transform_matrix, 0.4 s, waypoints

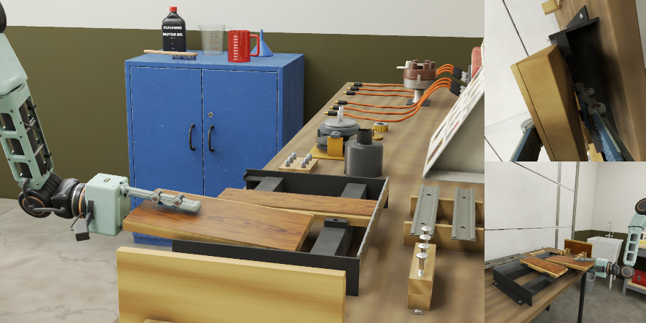R 649 -19 73, 100 4 -8, -9 8 -99, 33. Base. Camera 1087 -1216 521, -26 93 -26, 96 27 0
matrix: 0.031 -0.086 0.996 0.649 -0.996 0.080 0.037 -0.019 -0.083 -0.993 -0.084 0.073; gripper: 0.033
base: 0.000 0.000 0.000

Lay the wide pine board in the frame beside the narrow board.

matrix: -0.012 -0.090 0.996 0.572 -0.997 0.082 -0.005 -0.011 -0.082 -0.993 -0.091 0.081
